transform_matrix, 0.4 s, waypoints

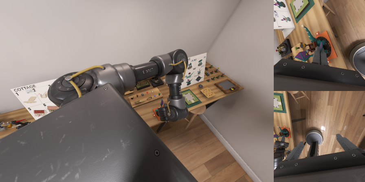R 513 -280 449, 0 0 -100, 0 -100 0, 110. L 466 146 105, 54 13 -83, -71 -45 -54, 1. Base. Head 50 53. Camera 98 57 760, 39 47 -80, 77 -64 0
right matrix: 1.000 0.000 -0.001 0.513 0.000 -1.000 0.000 -0.280 -0.001 0.000 -1.000 0.449; gripper: 0.110
left matrix: 0.449 -0.710 0.542 0.466 -0.880 -0.455 0.133 0.146 0.152 -0.537 -0.830 0.105; gripper: 0.001
base: 0.000 0.000 0.000
head: 0.880 0.919

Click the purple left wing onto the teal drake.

right matrix: 1.000 0.001 0.000 0.513 0.001 -1.000 0.000 -0.280 0.000 0.000 -1.000 0.449
left matrix: 0.450 -0.714 0.537 0.466 -0.874 -0.475 0.101 0.147 0.183 -0.515 -0.837 0.092; gripper: 0.000
